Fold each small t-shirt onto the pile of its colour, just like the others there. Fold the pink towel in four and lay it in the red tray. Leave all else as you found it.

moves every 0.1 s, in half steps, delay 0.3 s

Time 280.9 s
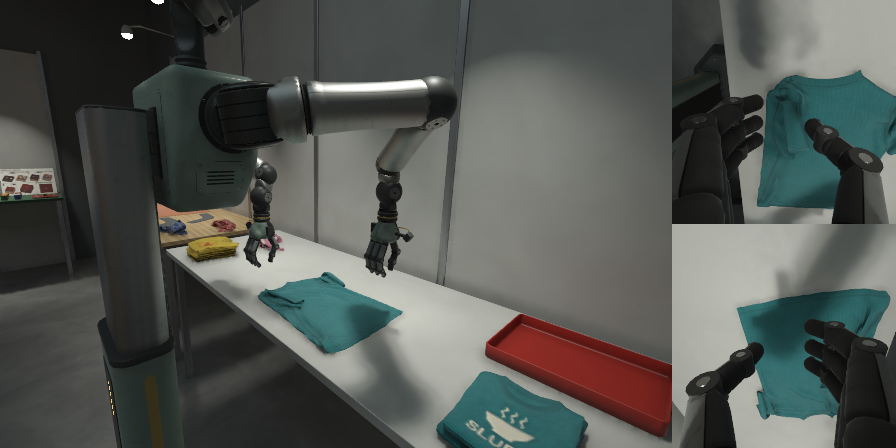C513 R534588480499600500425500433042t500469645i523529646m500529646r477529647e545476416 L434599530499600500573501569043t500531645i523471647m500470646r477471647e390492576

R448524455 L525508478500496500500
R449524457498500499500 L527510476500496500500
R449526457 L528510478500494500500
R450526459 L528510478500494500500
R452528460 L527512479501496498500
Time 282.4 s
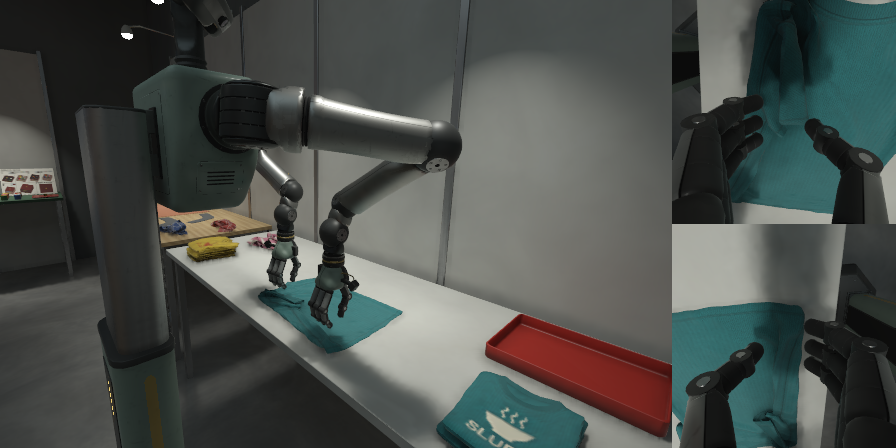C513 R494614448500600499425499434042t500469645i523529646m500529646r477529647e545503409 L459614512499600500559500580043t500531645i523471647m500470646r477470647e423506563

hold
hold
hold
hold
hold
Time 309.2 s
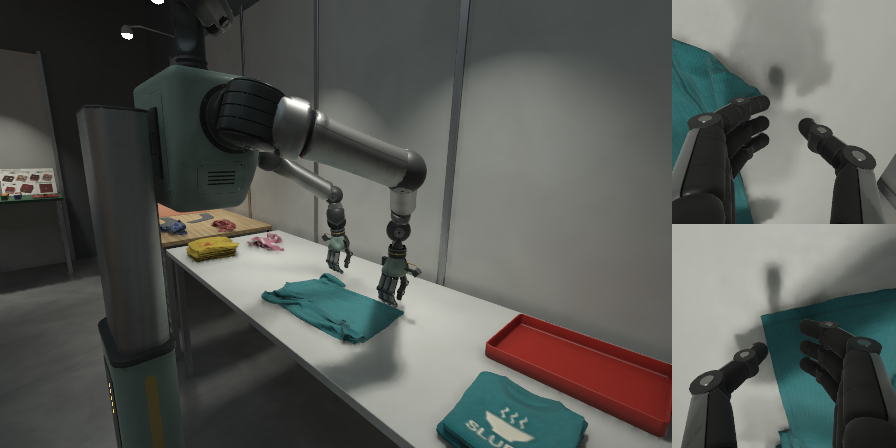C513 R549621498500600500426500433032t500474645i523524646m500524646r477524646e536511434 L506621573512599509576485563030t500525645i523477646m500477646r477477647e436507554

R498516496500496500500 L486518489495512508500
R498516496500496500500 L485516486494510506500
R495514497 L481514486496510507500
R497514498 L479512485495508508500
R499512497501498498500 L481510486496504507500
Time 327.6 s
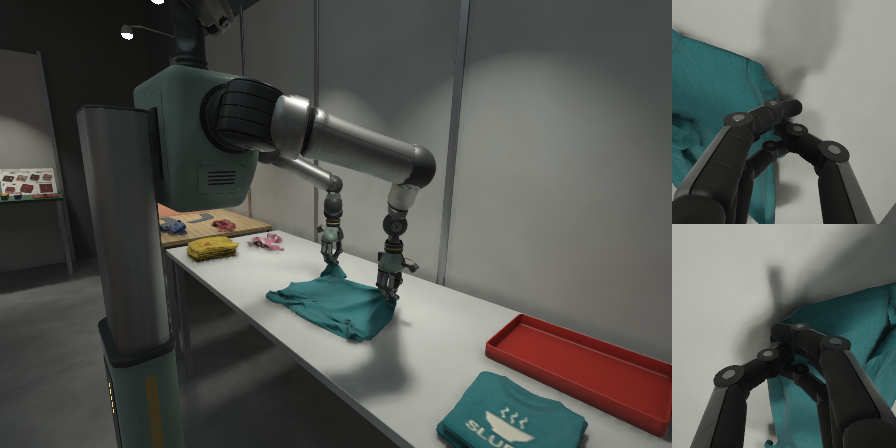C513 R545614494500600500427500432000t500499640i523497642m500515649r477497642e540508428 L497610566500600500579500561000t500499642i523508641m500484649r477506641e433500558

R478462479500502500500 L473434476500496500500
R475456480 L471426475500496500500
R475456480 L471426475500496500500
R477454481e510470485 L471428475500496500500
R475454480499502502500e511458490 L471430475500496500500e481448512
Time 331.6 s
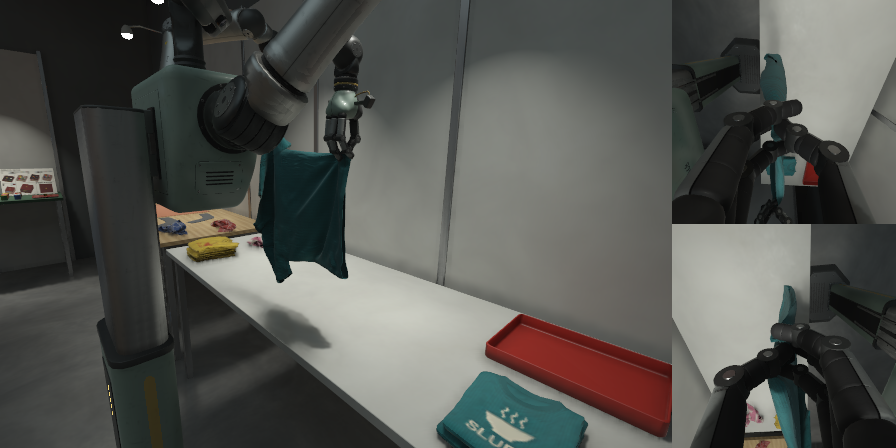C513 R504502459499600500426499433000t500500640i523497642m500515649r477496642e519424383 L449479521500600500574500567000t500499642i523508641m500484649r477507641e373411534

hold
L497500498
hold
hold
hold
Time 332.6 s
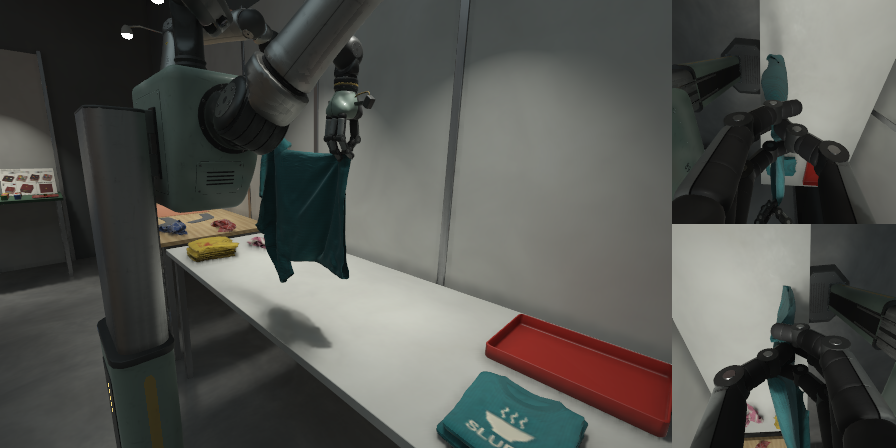C513 R504502458499600500426500433000t500500640i523497642m500515649r477496642e519424383 L448480520500600500574500567000t500499642i523508641m500484649r477507641e372411534

hold
hold
hold
hold
hold
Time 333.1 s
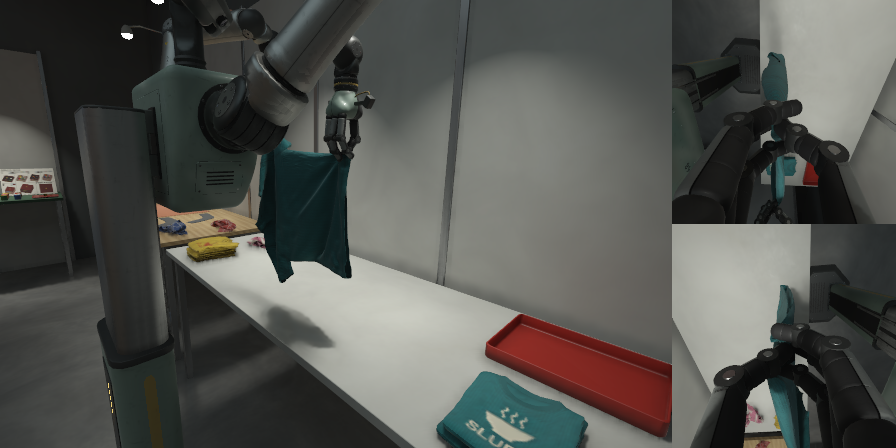C513 R504502458499600500426500433000t500500640i523497642m500515649r477496642e519424383 L448480521500600500574500567000t500499642i523508641m500484649r477507641e372411534

hold
hold
hold
hold
hold
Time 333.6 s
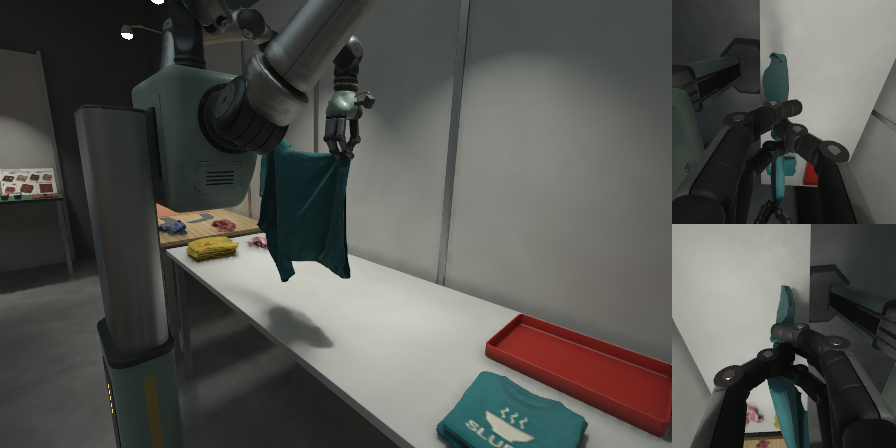C513 R504502458499600500426500433000t500500640i523497642m500515649r477496642e519424383 L448480521500600500574500567000t500499642i523508641m500484649r477507641e372411534

hold
hold
hold
hold
hold
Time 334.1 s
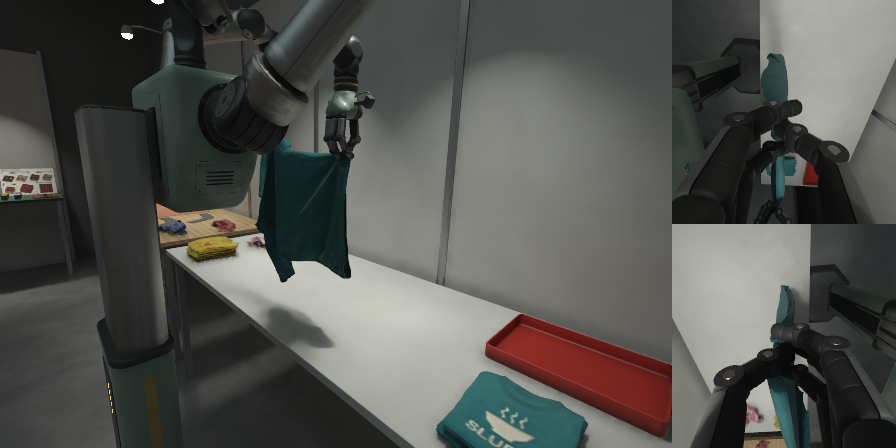C513 R504502458499600500426500433000t500500640i523497642m500515649r477496642e519424383 L448480521500600500574500567000t500499642i523508641m500484649r477507641e372411534

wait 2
R554482553 L558482550498500499500
R610466604e484466596 L616466601e613476462
R576508567e491480560 L577508569
R487570483e521522485 L482570487502500501500
R419596426 L412594429
R449526457 L447526457
R527438529e478472531 L528440527
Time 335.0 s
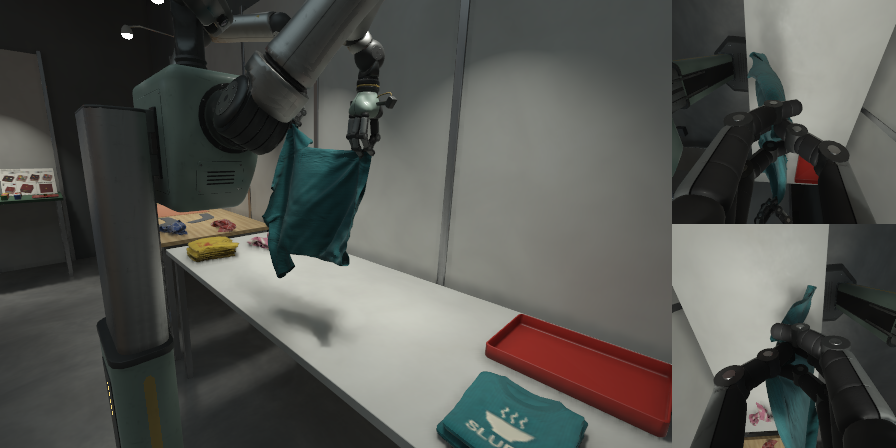C513 R517506469498600499426498433000t500500640i523497642m500515649r477496642e519422392 L462484532499600499574502567000t500499642i523508641m500484649r477507641e383411535

R578406572e458450563 L580408569e578452421
R538480531 L538480531e525482468
R461568461 L461566464e450526542
R414586423 L412584426e425542564
R428500441e508514458 L426500442e449510513
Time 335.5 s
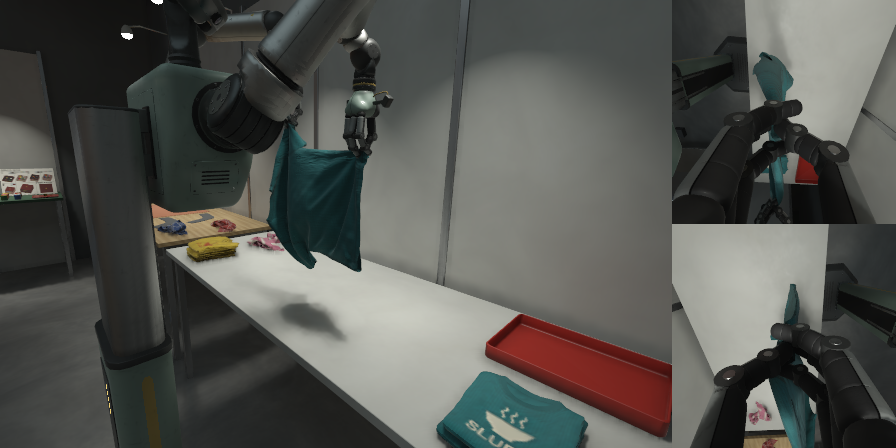C513 R517504470499600500426499433000t500500640i523497642m500515649r477496641e517420394 L462482532499600500574501567000t500499642i523508641m500484649r477507641e385409531

R465428473e481486478 L463430472e477474457
R494438494 L495438492e497472456
R508482503
Rr500499500
L506502506
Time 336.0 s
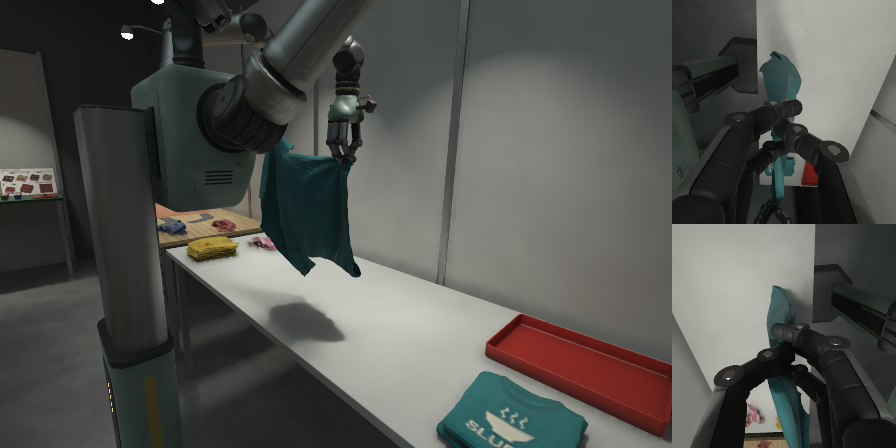C513 R505502459500600501426501433000t500500640i523497642m500515649r477496641e518422384 L449479522501600500574499567000t500498642i523508641m500484649r477507641e373410532

hold
Rt500512493i500499500
hold
hold
hold
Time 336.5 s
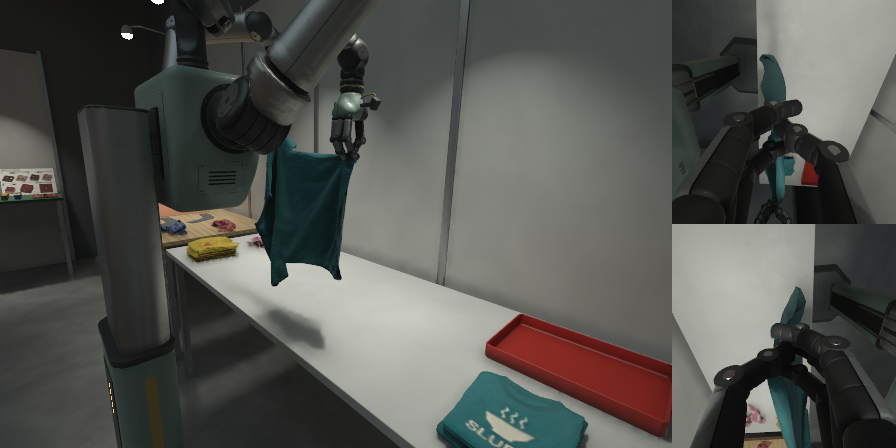C513 R507502461499600500426499433000t500500640i523497642m500515649r477496642e518422384 L452480523500600500574500567000t500499642i523508641m500484649r477507641e374410532

L502500504
hold
hold
Rm500479492
hold
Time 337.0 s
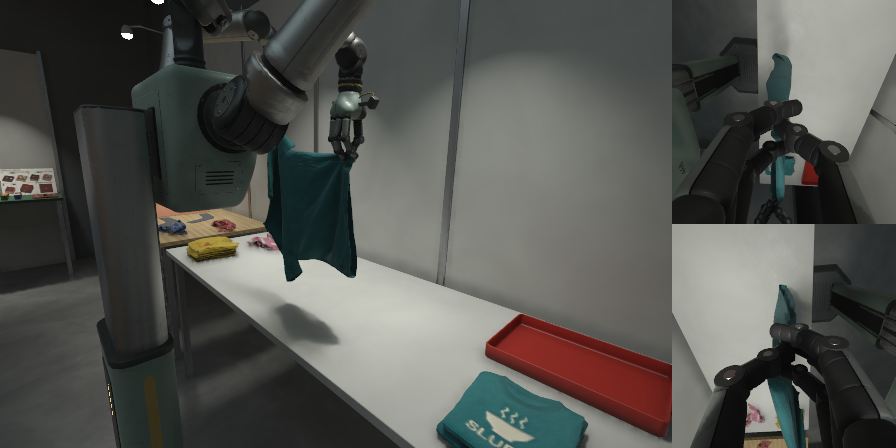C513 R507502461499600500426499433000t500500640i523496642m500515649r477496642e518422385 L452480523500600500574500567000t500499642i523508641m500484649r477507641e374410532

hold
Rt500512493
Rr500498500
hold
hold
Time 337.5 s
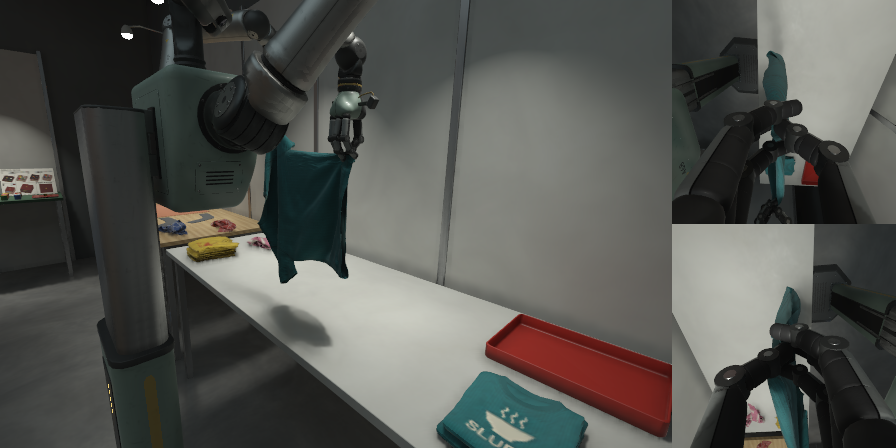C513 R507502460499600500426500433000t500500640i523496642m500515649r477496642e518422384 L451479523500600500574500567000t500499642i523508641m500484649r477507641e374410532

Ri500499500
Rt500513493r500499499
hold
hold
Rm500477491r500498499
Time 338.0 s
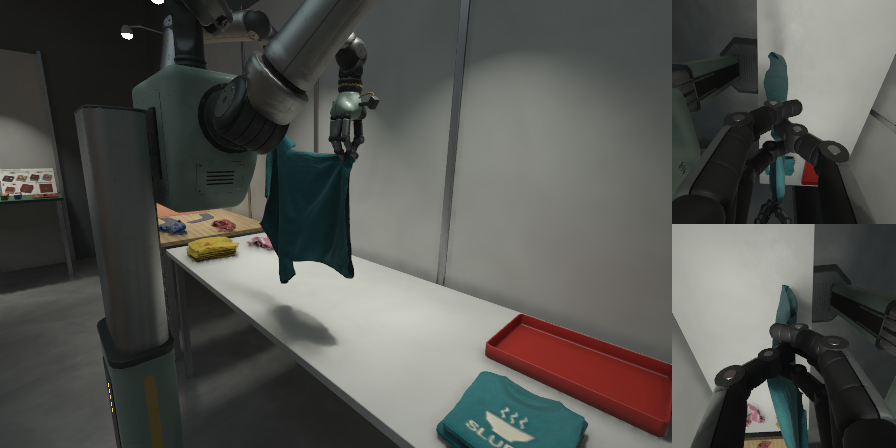C513 R507502460499600500426500433000t500500641i523495642m500515649r477495642e518422384 L451480523500600500574500567000t500499642i523508641m500484649r477507641e374410532

hold
Ri500499500
Rt500513492
hold
hold
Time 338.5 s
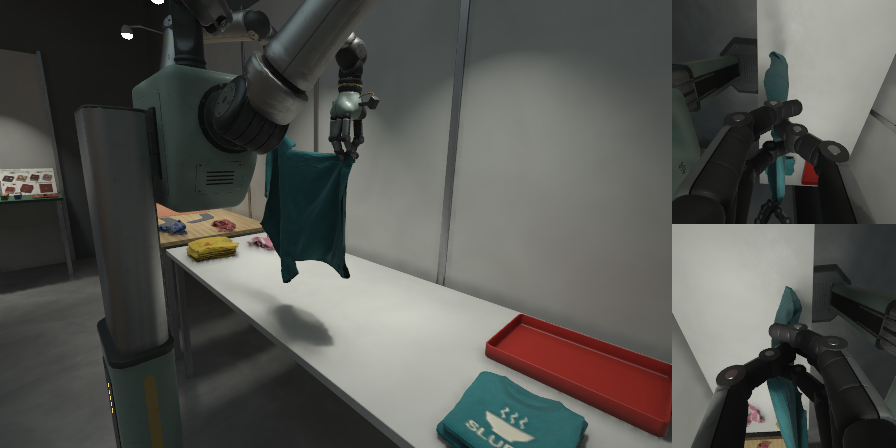C513 R507502461499600500426500433000t500501641i523495642m500515649r477494642e518422384 L451480523500600500574500567000t500499642i523508641m500484649r477507641e374410532

hold
hold
hold
hold
hold
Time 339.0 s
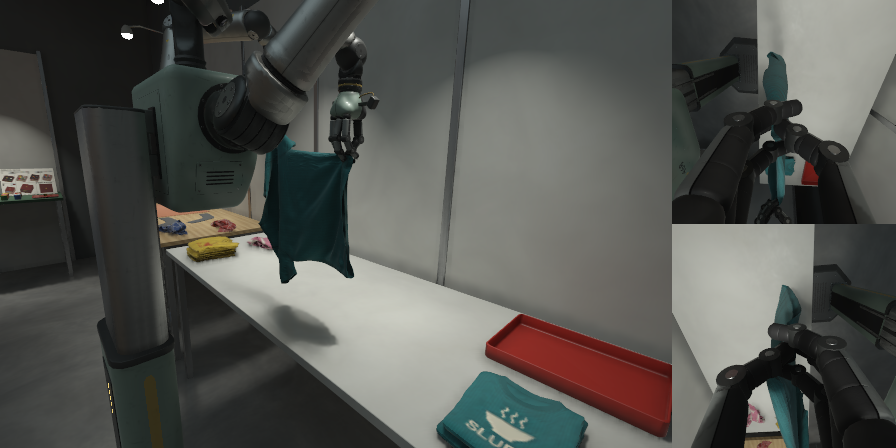C513 R507502461499600500426500433000t500501641i523494642m500516649r477494642e518422384 L451480523500600500574500567000t500499642i523508641m500484649r477507641e374410532

hold
hold
hold
hold
hold
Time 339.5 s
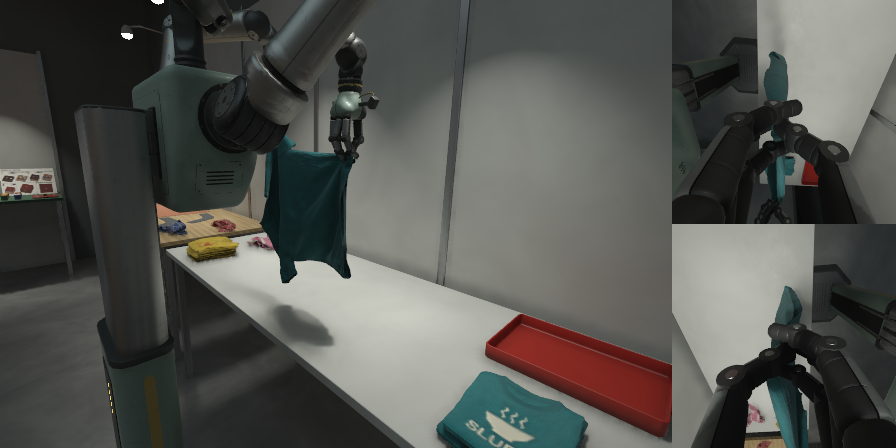C513 R507502461499600500426500433000t500501641i523494642m500516649r477494642e518422384 L451480523500600500574500567000t500499642i523508641m500484649r477507641e374410532

hold
hold
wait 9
B497500500
B485499500
B469498501
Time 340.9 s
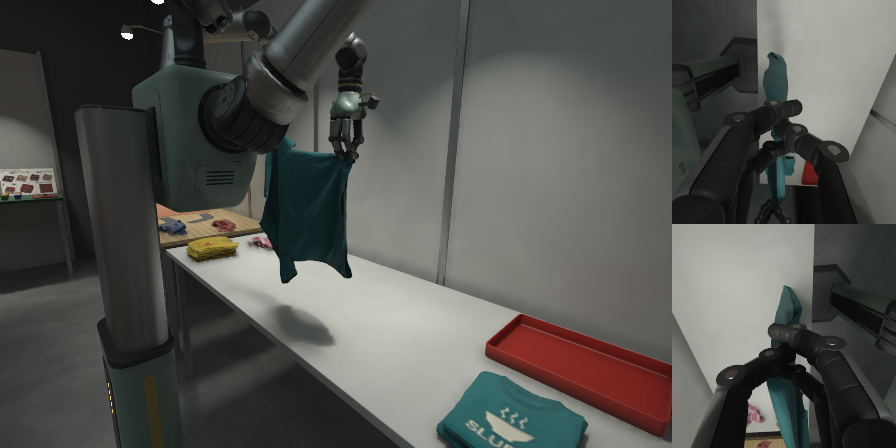C513 R507502461499600500426500433000t500501641i523494642m500516649r477494642e518422384 L451480523500600500574500567000t500499642i523508641m500484649r477507641e374410532

B456497501
B450497501
B452497501
B461498501
B476499501
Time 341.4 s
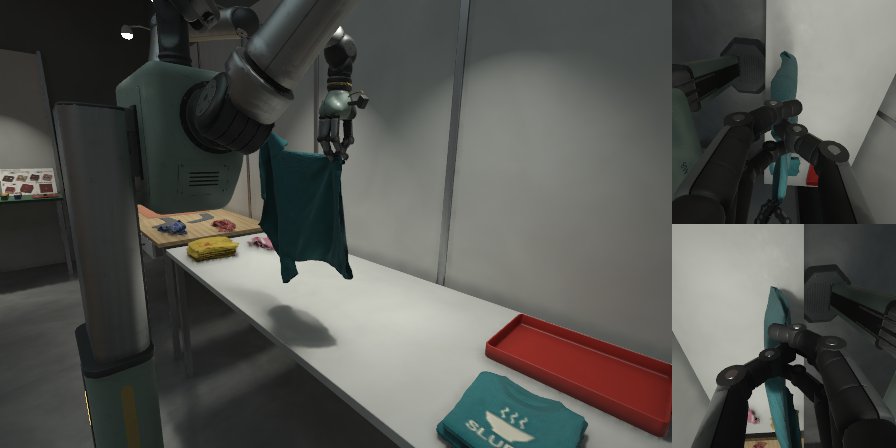C513 R495502449499600500426500433000t500501641i523494642m500516649r477494642e506422372 L439480511500600500574500567000t500499642i523508641m500484649r477507641e360410519

hold
hold
hold
hold
hold
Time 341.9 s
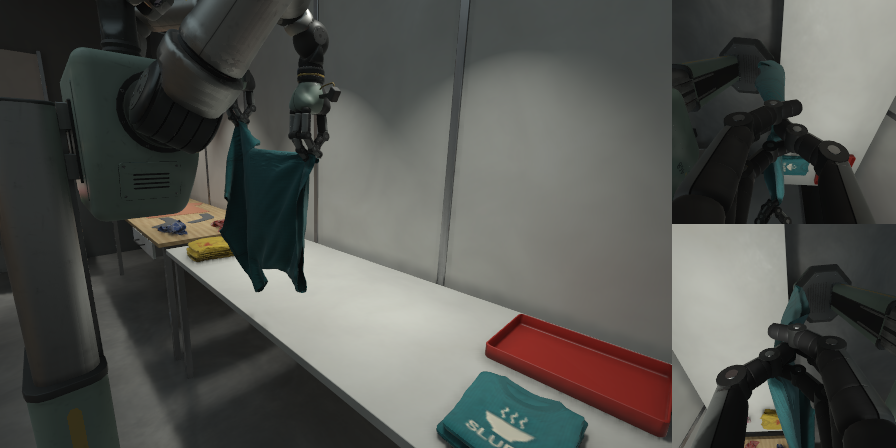C513 R486502441499600500426500433000t500501641i523494642m500516649r477494642e498422366 L431480503500600500574500567000t500499642i523508641m500484649r477507641e354410511

hold
hold
hold
hold
hold
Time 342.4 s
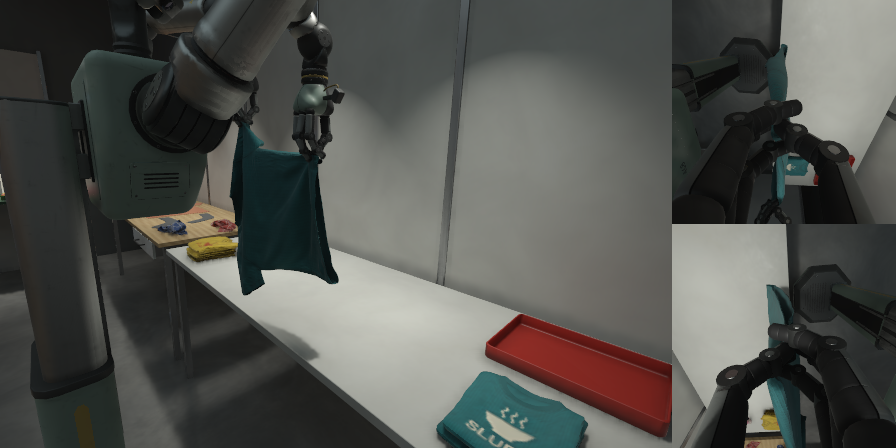C513 R486502440500600500426500433000t500501641i523494642m500516649r477494642e498422365 L430479502500600500574499567000t500499642i523508641m500484649r477507641e353410512

hold
L493496493
hold
R493502496 L493504496
R498518499e501518503 L497518501e503518502
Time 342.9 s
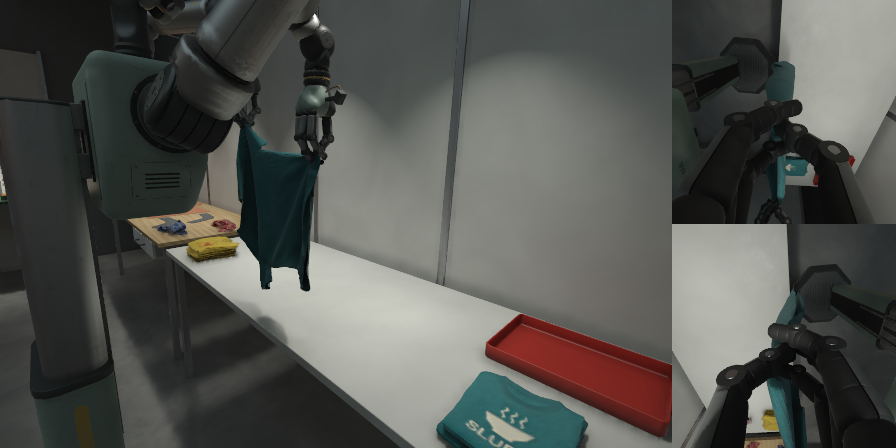C513 R487502441499600500426499433000t500501641i523494642m500516649r477494642e498422365 L431480504500600500574500567000t500499642i523508641m500484649r477507641e353410512

R502534501e501536503 L501534503e503534499
R502546501e503546502 L502546501e503544502
R498548499e503544502 L499548497e503544507
R495544497e503542502 L497544498e501542506
R495538497e501540503 L495538497e502540501
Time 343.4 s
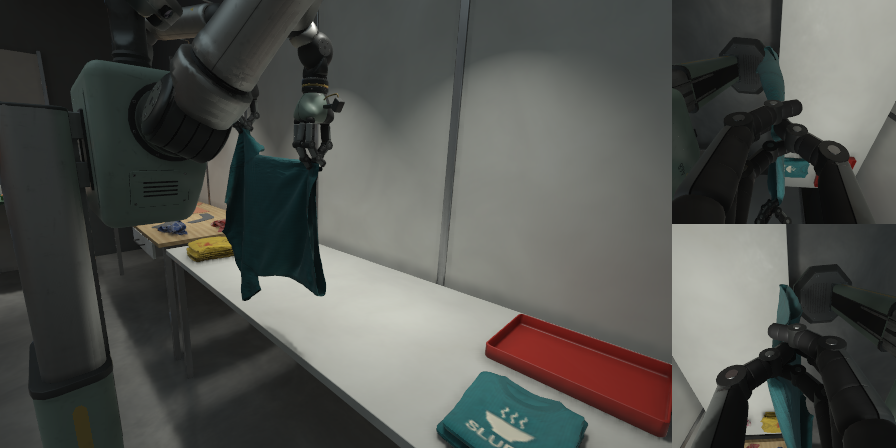C513 R487511441499600500426499433000t500501641i523494642m500516649r477494642e499429365 L431488503500600500574500567000t500499642i523508641m500484649r477507641e353416512

R497536498e499540502 L495536497e501540498
R497538501e501540503 L497538498e503540499
R497538501e501540503 L498538499e504540498
R500528500e496536500 L500528500e503536492
R498512499e494522499 L498512499e501522491
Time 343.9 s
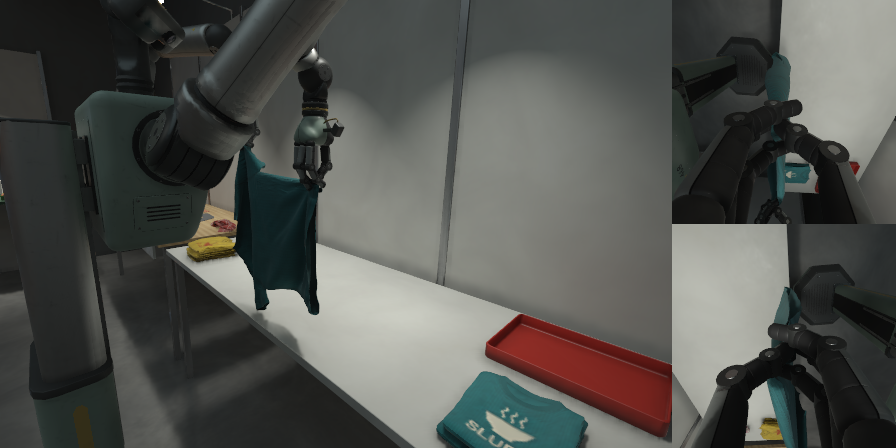C513 R486522441499600500426500433000t500501641i523494642m500516649r477494642e499440365 L430499503500600500574500567000t500499642i523508641m500484649r477507641e353427513

hold
hold
hold
hold
hold
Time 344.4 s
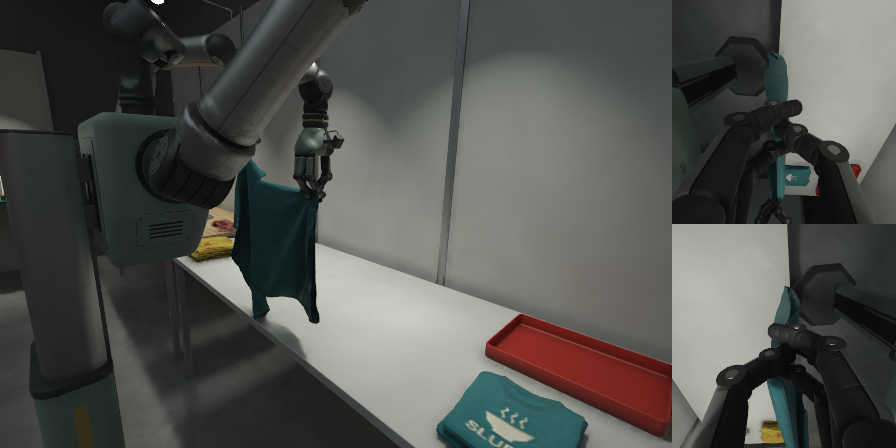C513 R486524441499600500426500433000t500501641i523494642m500516649r477494642e498445365 L431502503500600500574500567000t500499642i523508641m500484649r477507641e353432511

hold
hold
hold
hold
hold
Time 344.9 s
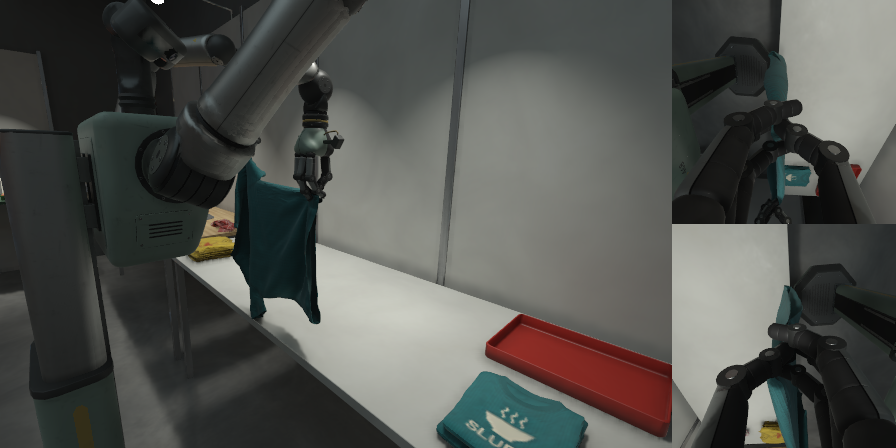C513 R487525441499600500426500433000t500501641i523494642m500516649r477494642e498445365 L431502503500600500574500567000t500499642i523508641m500484649r477507641e353432512

hold
hold
hold
hold
R507504507 L505504508
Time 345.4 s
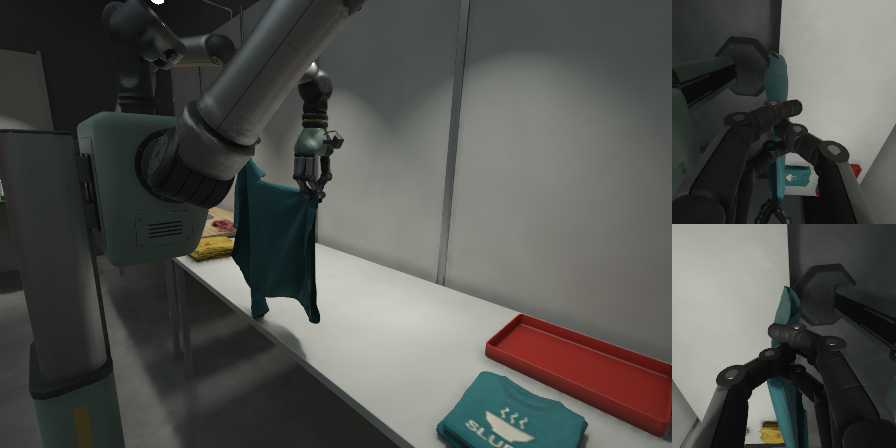C513 R487525441499600500426500433000t500501641i523494642m500516649r477494642e498445365 L431502503500600500574500567000t500499642i523508641m500484649r477507641e353432512

R517510518 L513510517
R528516527 L524518529
R534522536 L533524537
R538526538 L534528540500502500500
R538526538501502498500 L533530537
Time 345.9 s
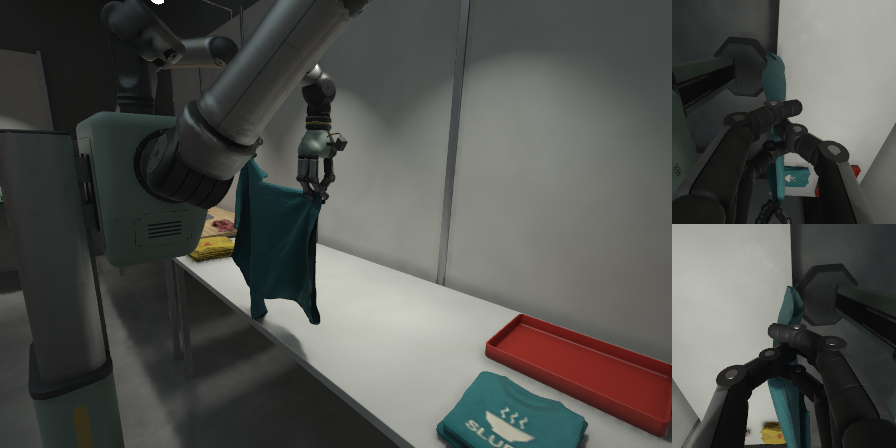C513 R490527444499600500426500433000t500501641i523494642m500516649r477494642e499445369 L434504507500600500574500567000t500499642i523508641m500484649r477507641e356433513

R535528534 L531530534
R532528532e509506539 L532530532501500498500
R533530530502500497500 L532532532502500497500
R535534531503500495500 L532534532503500495500
R533536530505500496500 L533536530503500495500e530512512
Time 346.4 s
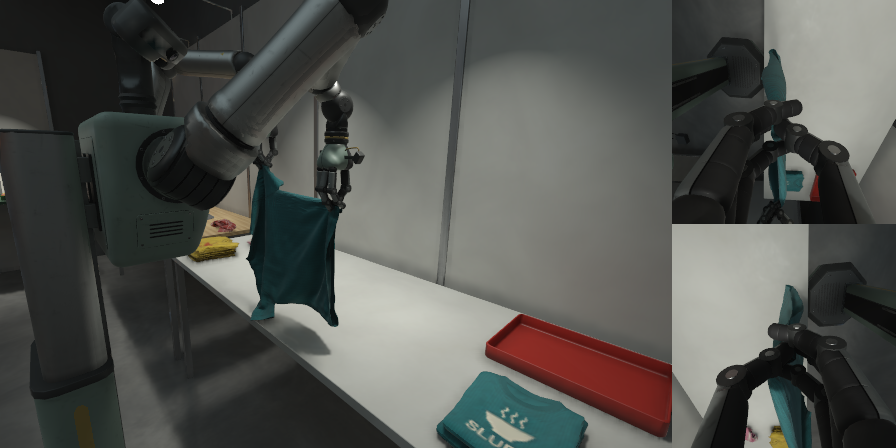C513 R501535455500600500425500434000t500501641i523494642m500516649r477494642e503448379 L444513517500600500575500567000t500499642i523508641m500484649r477507641e366436517

R531536529505500496500 L532538527505500496500e533520518
R531538526 L531538526505500496500e535530531
R532540527503500495500 L531538529503500495500e533530530
R531540529505500496500 L530540531503500495500
R530542528505500496500e527540529 L530542528505500496500
